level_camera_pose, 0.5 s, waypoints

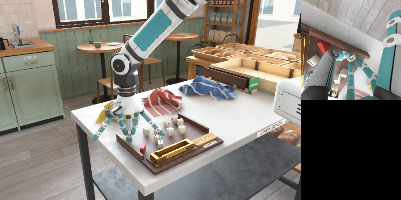R -81 444 762, 0 100 0, -11 0 99, 24, tips 0 -20 146, 113 -36 129, 12 16 147, -11 16 147, -112 -36 130. Base. Camera 489, -1 39 92, 100 2 0
R480611441500600500489500599024t500500500i500500500m500500500r500500500l500500500 B500500500

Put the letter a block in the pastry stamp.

R480611441500600500489500599001t500507498i497501503m496494498r504494498l501500500
